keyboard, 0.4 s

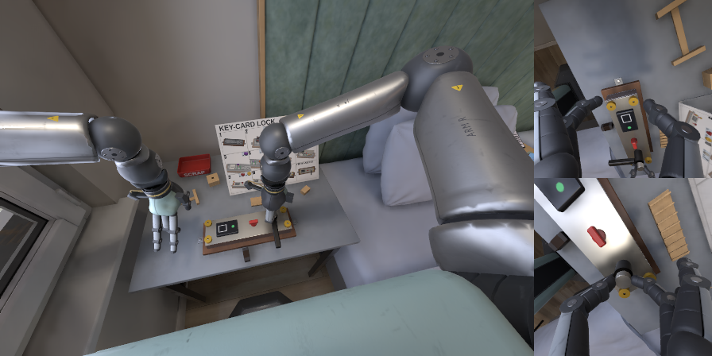R 22 549 300, 1 100 0, 31 0 95, 20, tips 0 -19 145, 23 82 144, 0 18 146, -23 86 142. L -262 502 259, 0 100 0, 13 0 99, 59, tips 0 39 145, 23 -100 131, 0 -38 147, -23 -99 132. Base. Camera 656, 0 77 64, 100 0 0

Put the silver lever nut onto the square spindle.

R> a1 e51 x15
